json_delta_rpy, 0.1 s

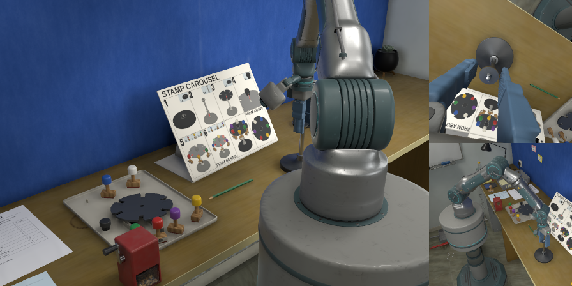R 510 -377 142, 0 0 -100, -26 97 0, 45. Base. Camera -465 636 755, 74 -52 -43, -58 -81 -1

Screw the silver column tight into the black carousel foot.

{"arm": {"position": {"x": -3.4, "y": -2.2, "z": -0.1}, "rotation": {"roll": -0.3, "pitch": -0.2, "yaw": 10.5}}}
